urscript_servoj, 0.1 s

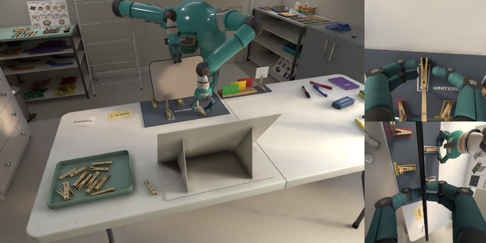R joints 123 39 -80 110 -94 71 -119, 436 91 980, 27 27 -93, 71 60 38, 1, tips 0 -11 129, 12 7 130, -12 7 131. L joints 107 67 -110 98 -84 55 0, 505 269 766, 0 0 -100, 64 -77 0, 24, tips 0 22 129, 12 -20 130, -12 -20 130. Torso joints 424. Base. Camera 1514 666 1451, -73 -38 -57, -44 90 -3
servoj([2.1458, 0.6720, -1.3940, 1.9196, -1.6438, 1.2321, -2.0760]) # right
rq_move(254) # right
set_thumb([0.000, -0.011, 0.129]) # right
set_index([0.012, 0.007, 0.130]) # right
set_middle([-0.012, 0.007, 0.131]) # right
servoj([1.8728, 1.1733, -1.9221, 1.7061, -1.4727, 0.9673, -0.0015]) # left
rq_move(206) # left
set_thumb([0.000, 0.022, 0.129]) # left
set_index([0.012, -0.020, 0.130]) # left
set_middle([-0.012, -0.020, 0.130]) # left
set_torso([0.424])
set_base([0.000, 0.000, 0.0000])

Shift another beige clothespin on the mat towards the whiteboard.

rq_move(255) # right
set_thumb([0.000, 0.006, 0.116]) # right
set_index([0.012, -0.007, 0.120]) # right
set_middle([-0.012, -0.009, 0.119]) # right
servoj([1.8637, 1.1770, -1.9208, 1.7033, -1.4744, 0.9545, 0.0001]) # left
